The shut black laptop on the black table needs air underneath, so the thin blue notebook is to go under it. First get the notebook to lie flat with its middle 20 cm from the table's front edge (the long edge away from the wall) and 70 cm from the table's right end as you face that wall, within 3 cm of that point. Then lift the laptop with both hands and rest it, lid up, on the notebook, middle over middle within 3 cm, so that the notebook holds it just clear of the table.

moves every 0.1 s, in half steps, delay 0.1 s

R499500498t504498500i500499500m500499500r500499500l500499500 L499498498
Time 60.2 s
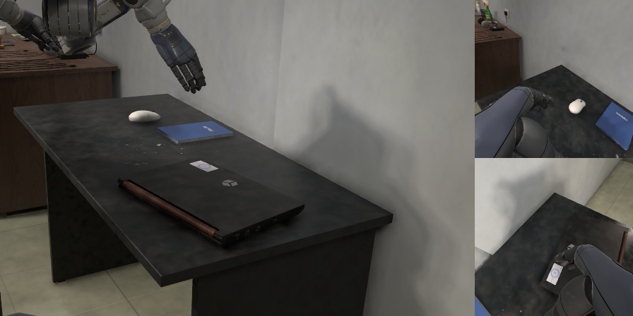C521 R469575604507576564572541444096t515488623i521606624m504606625r487607622l472604602e393560629 L370575672571571500506494400096t515512623i521394624m504394625r487393622l472396602e310606616

Rt517490496m500485501r500490501l500490505
Rt517491496i501486504m500483501r499483503l497486506
R500498497t517493496i502483504m499486502r497483502l496485506
Rt517497496i502483503m499489502r497483501l498485504
Rt516499497i500483502m499490502r499483500l501487503 L500500497
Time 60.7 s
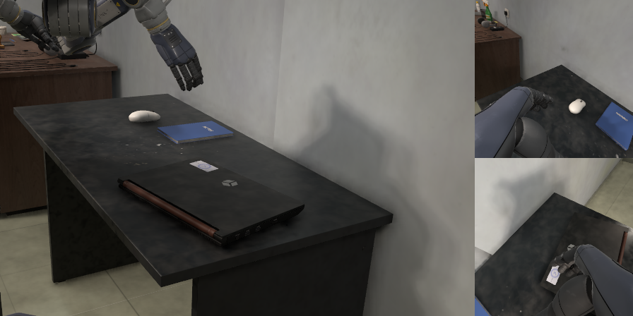C521 R470575604507576564572541443095t537478618i523588628m503588627r485587624l468587609e393560629 L369575672571571500506494400096t515512623i521394624m504394625r487393622l472396602e310606616

Rt517500495i499483500m500489500r501485499l502490501
Rt518501494i499483499m500488500r502487499l502493500
Rt518500492i499483498m500488499r502488499
Rt515501494i499485497m500489499r501489499l501496499
Rt513502494m501488499r501489499l501496499
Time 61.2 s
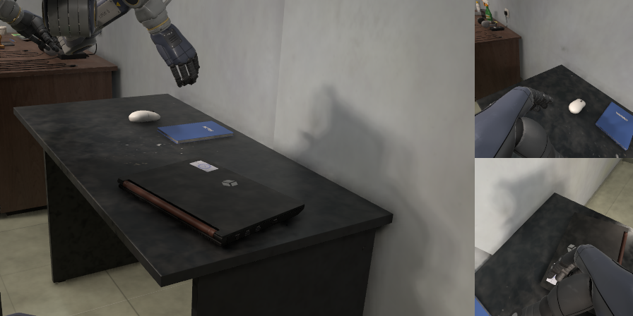C521 R470575604507576564572541443072t565479609i521563627m503570627r487565623l471575610e393560629 L370575672571571500506494400096t515512623i521394624m504394625r487393622l472396602e310606616

Rt512502494m501489498l501495499
Rt513503492i500498499m501490498
Rt512503493r500498499
Rt512503492
Rt510503492
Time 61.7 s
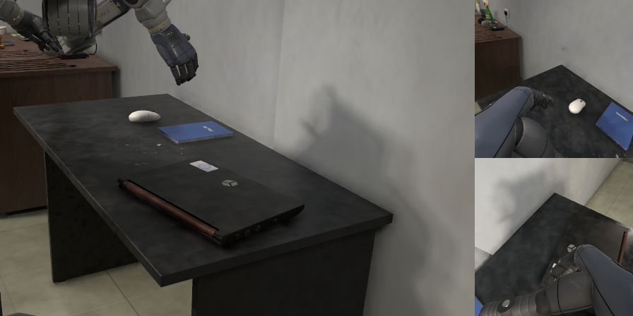C521 R470575604507576564572541444059t584483599i521557625m504557625r487557621l472570609e393560629 L370575672571571500506494400096t515512623i521394624m504394625r487393622l472396602e310606616

R499498496t512504489
Rt511504490
Rt507503494
Rt507503493
Rt509505489
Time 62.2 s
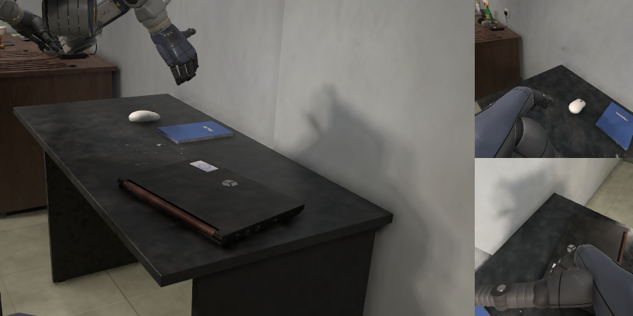C521 R470575604507576564572541443054t599488586i521557625m504557625r487557621l472570609e394560630 L370575672571571500506494400096t515512623i521394624m504394625r487393622l472396602e310606616

R498500501t510505488
R501504509499496496500t508505489
R504510524497490492500t507505489
R510518546494484487500t507506488
R515524567492478481500t506505490
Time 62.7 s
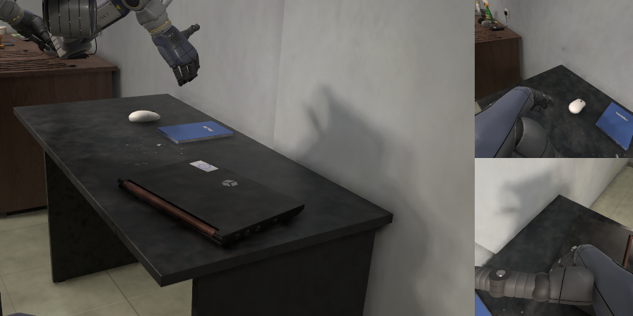C521 R471577610507577563578535448045t613497567i521557625m504557625r487557621l472570609e388565626 L370575672571571500506494400096t515512623i521394624m504394625r487393622l472396602e310606616

R519530584490474475500t505504491
R521532593489470474500t505505489
R520534596488468472500t504505489
R522536594488470472500e485554450
R522536594489470471500e495546457
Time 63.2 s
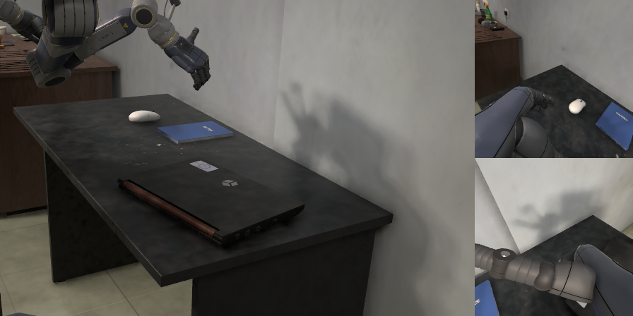C521 R477587634510582556595510469038t620504551i521557625m504557625r487557621l473570609e379582612 L370575672571571500506494400096t515512623i521394624m504394625r487393622l472396602e310606616

R520534596489468471500
R520534596488468472500l501500500
R521534597488468472500
R523536596491468472500
R522536594491468472500l502500500
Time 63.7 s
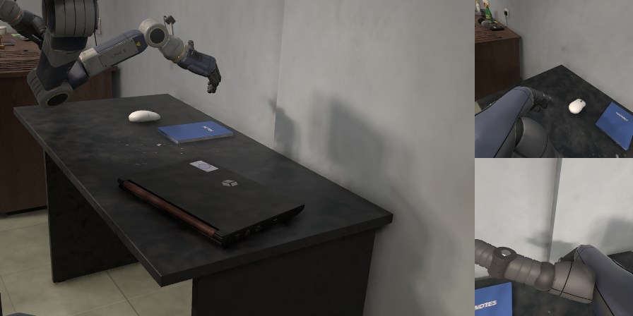C521 R482596658514585551599486497037t620505550i521557625m504557625r487557621l473570609e382590606 L370575672571571500506494400096t515512623i521394624m504394625r487393622l472396602e310606616

R522536594488468469500
R522536594488466469500
R521540590488466469500e542508507
R521546586489470471500
R518550585492476479500
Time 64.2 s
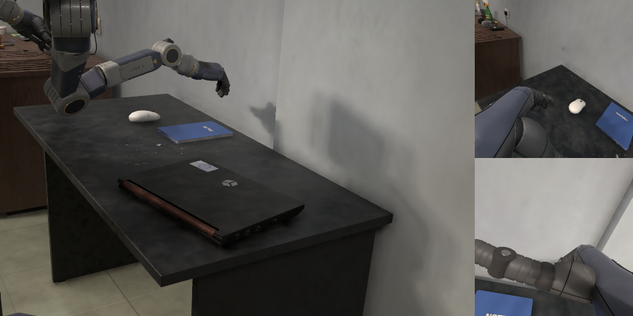C521 R488609686523586546586460532037t620505550i521557625m504557625r487557621l473570609e395595606 L370575672571571500506494400096t515512623i521394624m504394625r487393622l472396602e310606616

R519556584496480483500
R522560580496482483500
R520560571496484483500
R513544554496488488500
R508528536498490490500
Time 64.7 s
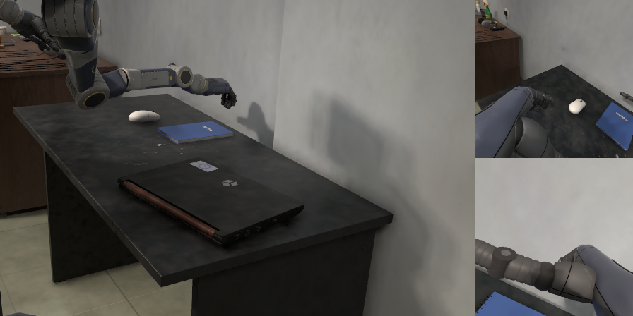C521 R493625706527585545574452547037t620505550i521557625m504557625r487557621l473570609e407590614 L370575672571571500506494400096t515512623i521394624m504394625r487393622l472396602e310606616

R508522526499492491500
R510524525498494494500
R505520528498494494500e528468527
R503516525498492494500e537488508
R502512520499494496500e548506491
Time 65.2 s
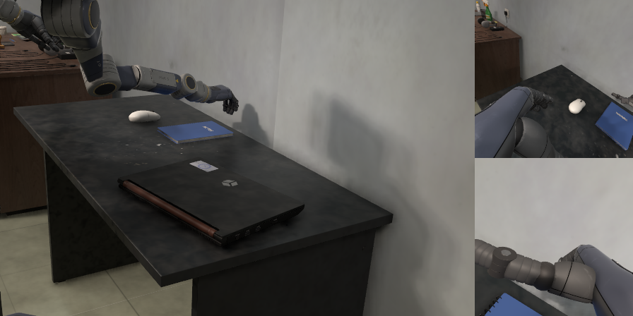C521 R495631714529585545568449553037t620505550i521557625m504557625r487557621l473570609e414584619 L370575672571571500506494400096t515512623i521394624m504394625r487393622l472396602e310606616

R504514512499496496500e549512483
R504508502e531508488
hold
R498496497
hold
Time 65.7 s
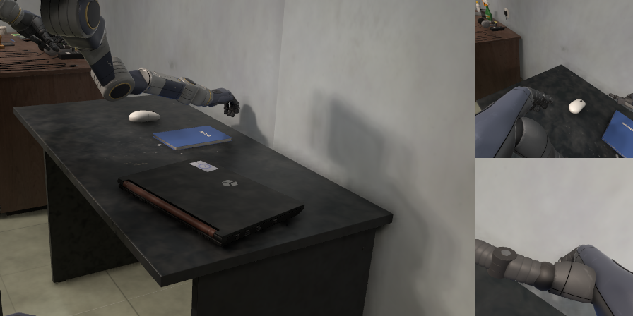C521 R495634716530584545566448554037t620505550i521557625m504557625r487557621l473570609e420586616 L370575672571571500506494400096t515512623i521394624m504394625r487393622l472396602e310606615

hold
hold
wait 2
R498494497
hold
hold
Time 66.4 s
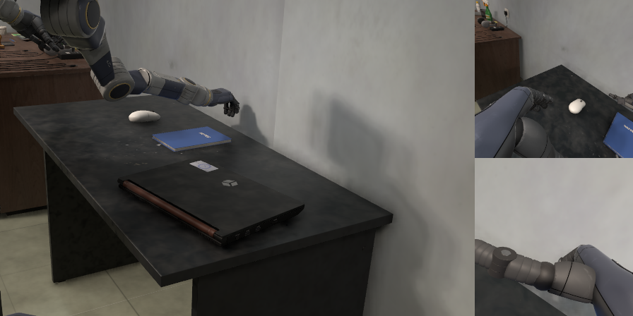C521 R495634716530584545566448554037t620505550i521557625m504557625r487557621l473570609e420586616 L370575672571571500506494400096t515512623i521394624m504394625r487393622l472396602e310606615

hold
R498498480498504504500
R500502461495508506500e453488516
R497506451493510507500e452494509
R499506447491510508500e465508495
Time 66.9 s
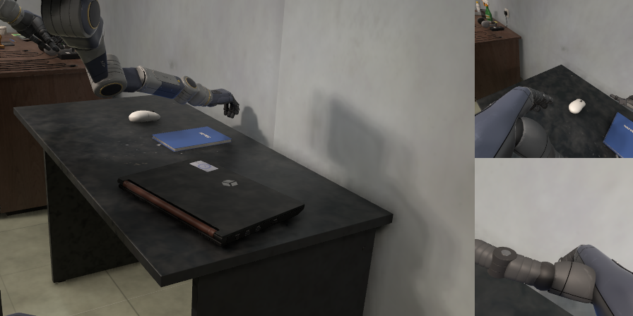C521 R495634711529586542570451553037t620505550i521557625m504557625r487557621l473570609e412584619 L370575672571571500506494400096t515512623i521394624m504394625r487393622l472396602e310606616

R500506444491510508500
R500510441491510508500
R500514437491512511500
R498526448492510510500
R497542471496506505500
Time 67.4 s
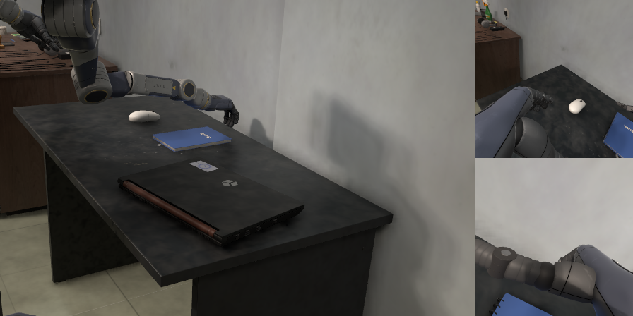C521 R495638696524591532579462548037t620505550i521557625m504557625r487557621l473570609e406590613 L370575672571571500506494400096t515512623i521394624m504394625r487393622l472396602e310606616

R487540482498502501500
R472522478
R455510470497500502500
R442508465495500506500m500493498
R434508465494500509500m500489497
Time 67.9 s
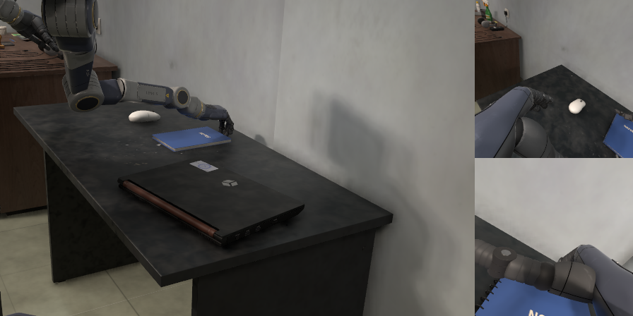C521 R488644690524592531580463548040t620505550i521557625m504562626r487558622l473570609e398595607 L370575672571571500506494400096t515512623i521394624m504394625r487393622l472396602e310606616

R432508465492500510500
R432508465490500514500r501499500
R433508466490500517500i500499501r501498500
R433508466488500518500i500499500r500499500e464504476
R433508466488500518500e465500478
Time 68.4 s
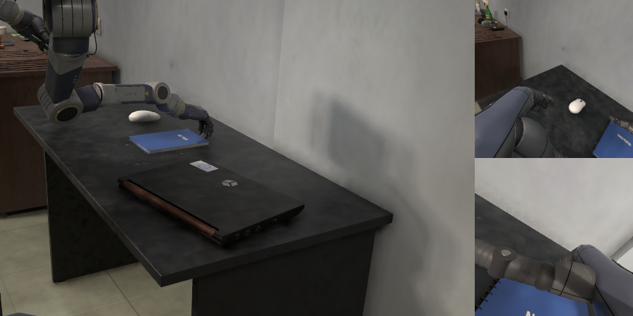C521 R471643681515596525583474550037t620505550i521557626m504556625r488557622l473570609e387599597 L370575672571571500506494400096t515512623i521394624m504394625r487393622l472396602e310606616

R431508468488500518500r499500500
R430508466488500518500r500501500
R432508465487500519500i500501500
R433508466487500519500
R438508470489500515500
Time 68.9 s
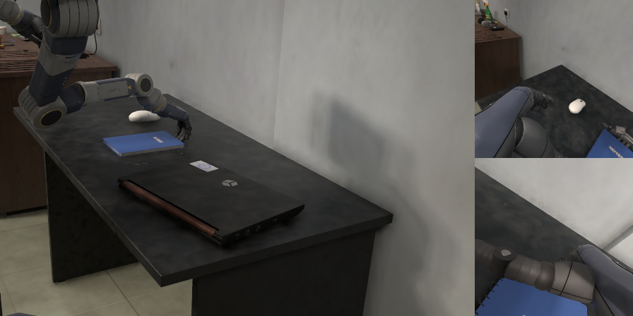C521 R453643672501599515585491551035t620505550i521557625m504553624r488557622l473570609e380599590 L369575672571571500506494400096t515512623i521394624m504394625r487393622l472396602e310606616

R446506474490500514500
R463506482492500510500
R482506491
Ri500499500r499499500
Ri500498500
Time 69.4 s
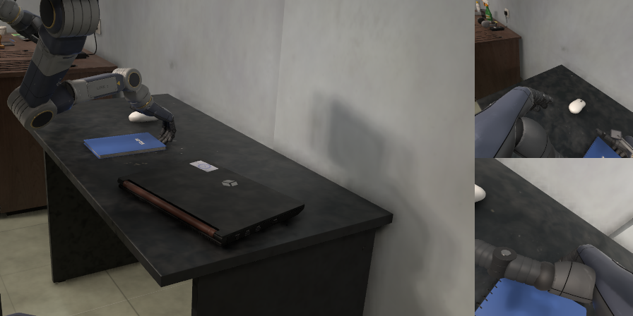C521 R444643668495599510586499552035t620505550i521558625m504552624r488558622l473570609e377599587 L369575672571571500506494400096t515512623i521394624m504394625r487393622l472396602e310606616

Rt499499504i499500501m500503501r499503501l501504500
R499494498t482492535i501535499m500542501r499529501l499519500
R501474502t456488557i501548497m500554498r498536501l500527496e493486522
R512448504t427486561i499548494m502564491r500535501l500526493e491480533
R520426501t412492540i499520497m501528496r500517500l499514494
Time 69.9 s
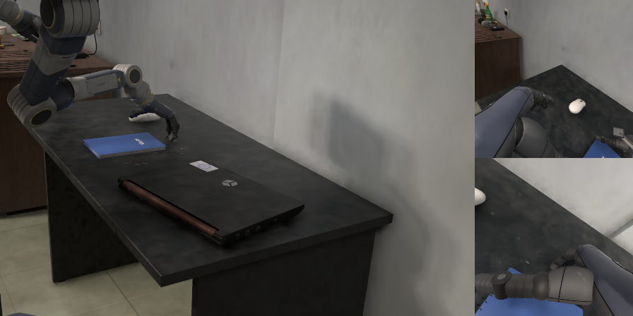C521 R445637669494599509586500552096t579491605i522602624m504604623r486592624l472594607e376597590 L370575672571571500506494400096t515512623i521394624m504394625r487393622l472396602e310606616

R530426484497512502500t435497518i499502501m500504502r502514498l500510495
R541440461491530501500t464500504i500498502m499491505r501510498
R552452442488542501500t491500500m499492503l501502499
R559460427487546502500t499500500l501501500
R559466420484548501500l500501500
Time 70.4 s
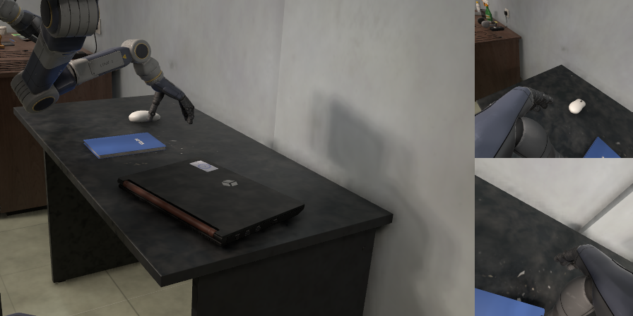C521 R457622657494600503596505526096t515487623i521605625m504607625r487607622l472604602e376590601 L369575672571571500506494400096t515512623i521394624m504394625r487393622l472396602e310606616

R557470414484548501500e514474541
R548474408484546501500
R536480402486544500500
R520488399487540499500
R506496393488536501500
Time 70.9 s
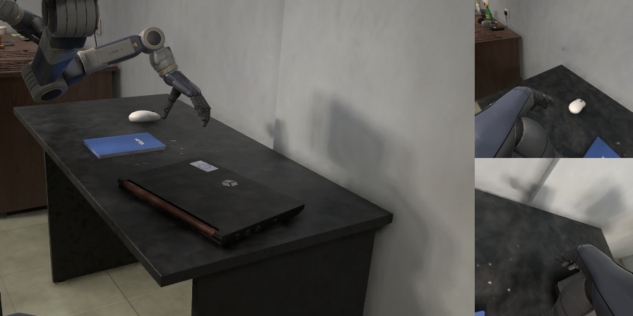C521 R468616632492599493598506483096t516487623i521604625m504606625r487607622l472605602e379587606 L370575672571571500506494400096t515512623i521394624m504394625r487393622l472396602e310606616

R492502394490530502500e490512478
R482508393491524501500e482516467
R476512395493522500500e479520459
R476512395491522501500e482522457
R475512398491520501500e481516455
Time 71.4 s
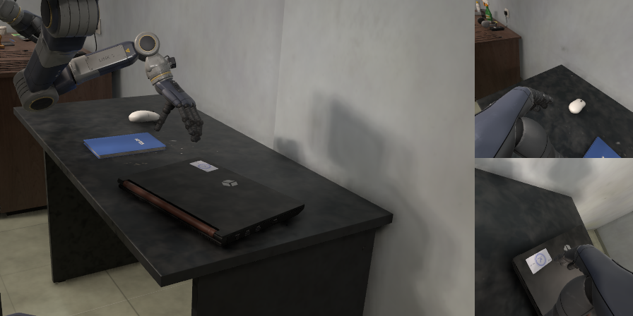C521 R463618603489599488591505459096t516487623i521604625m504606625r487607622l472605602e374592597 L369575672571571500506494400096t515512623i521394624m504394625r487393622l472396602e310606616

R474514396493520500500e479510456
R474514396493522500500
R476512395491522501500
R474512396492522503500
R474512396494520502500
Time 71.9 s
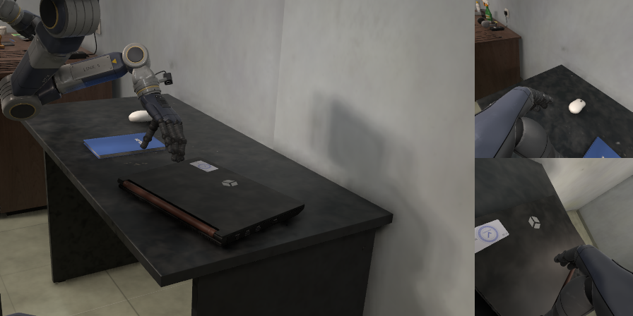C521 R456622574485598484581503441096t516487623i521604625m504606625r487607622l472605602e368593587 L370575672571571500506494400096t515512623i521394624m504394625r487393622l472396602e310606616

R475512398493520500500
R477512397491522501500
R478512401491520501500e495492506
R477510411493518500500e500492514
R482508432494514499500e504490527
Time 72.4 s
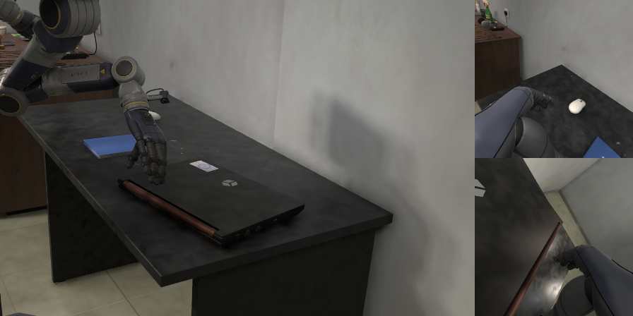C521 R450625548481596481569499427096t516487623i521604625m504606625r487607622l472605602e365590589 L370575672571571500506494400096t515512623i521394624m504394625r487393622l472396602e310606616

R488506455497510500500e509490528
R496502476e508494519
R499500491
hold
hold
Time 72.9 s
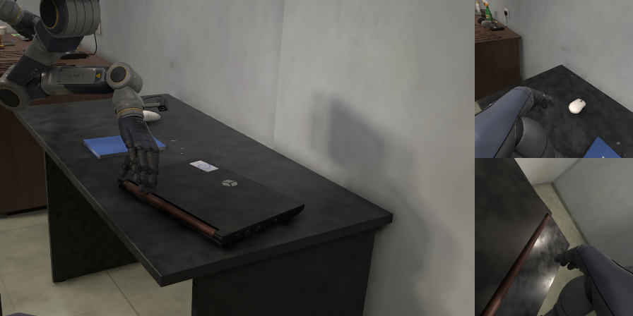C521 R448626542481596481565498424096t516487623i521604625m504606625r487607622l472605602e366589593 L370575672571571500506494400096t515512623i521394624m504394625r487393622l472396602e310606616

hold
hold
R502502499
R502504499
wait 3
R500520500
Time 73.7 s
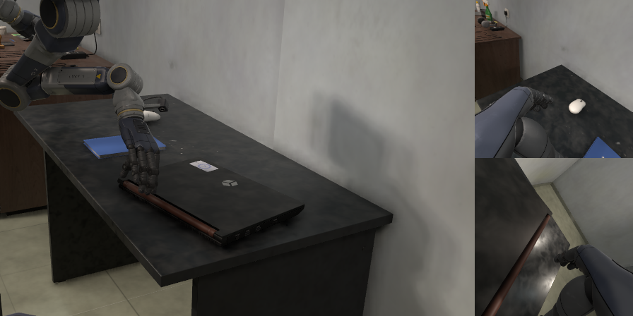C521 R448626542481596481565498424096t516487623i521604625m504606625r487607622l472605602e366589593 L370575672571571500506494400096t515512623i521394624m504394625r487393622l472396602e310606616

R500542500e498488514
R500556500498500501500e511472551
R501560502e534456588
R507548510e536468570
R514530517502500499500e522490528
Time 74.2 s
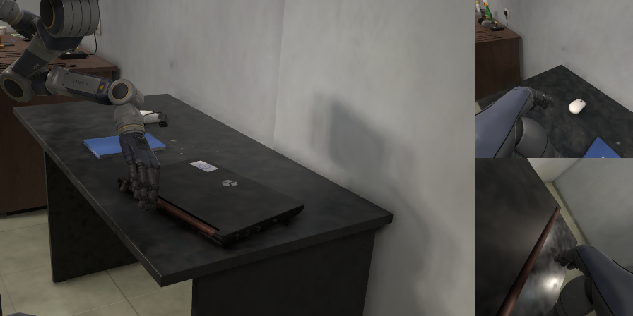C521 R449639543480596480565498424096t516487623i521604625m504606625r487607622l472605602e372582606 L369575672571571500506494400096t515512623i521394624m504394625r487393622l472396602e310606616

R519514521502502496500
R521502527504506495500
R521500541507510493500
R522500553511512488500t501500500
R528502565513514484500t508498500i503501500
